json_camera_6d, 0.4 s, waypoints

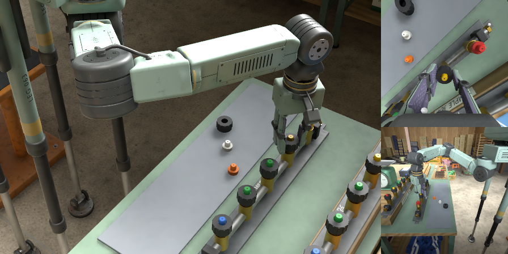R 205 25 1164, 0 72 69, 98 -15 15, 33. Camera 916, 0 -72 -69
{"arm": {"position": [0.205, 0.025, 1.164], "rotation": [-0.212, -0.673, 0.708, 0.977, -0.149, 0.151], "gripper": 0.033}}

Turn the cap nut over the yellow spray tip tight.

{"arm": {"position": [0.205, 0.024, 1.164], "rotation": [0.222, -0.673, 0.706, 0.975, 0.151, -0.163], "gripper": 0.044}}
